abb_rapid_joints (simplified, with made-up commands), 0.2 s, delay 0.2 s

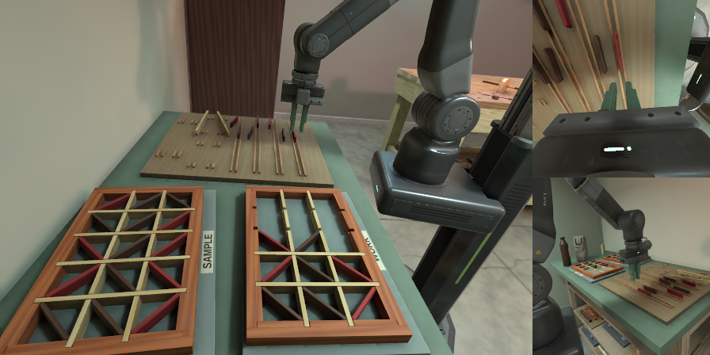R joints -15 24 108 0 48 -83, 430 31 72, 0 0 -100, -99 -14 0, 16. Torso joints 438. Camera 388 796 368, 13 -84 -53, -98 -20 8
MoveAbsJ [-14.7,23.9,107.7,0.3,48.2,-83.4], v10, fine, tool0;
g_MoveTo 15.7;
Set_torso [438.4];

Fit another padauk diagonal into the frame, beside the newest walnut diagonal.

MoveAbsJ [-6.7,25.8,106.5,0.2,47.7,-97.1], v200, fine, tool0;
